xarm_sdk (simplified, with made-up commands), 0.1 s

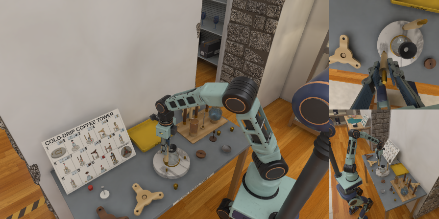R 479 43 962, 0 0 -100, 11 -99 0, 21. Base. Camera 62 721 1846, 42 -66 -62, -85 -53 -1
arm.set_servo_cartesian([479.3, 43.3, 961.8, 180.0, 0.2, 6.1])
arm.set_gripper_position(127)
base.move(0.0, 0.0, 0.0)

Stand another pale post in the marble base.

arm.set_servo_cartesian([478.1, 44.0, 938.6, 179.9, 0.3, 6.1])
arm.set_gripper_position(68)
base.move(-0.2, 0.1, 0.0)
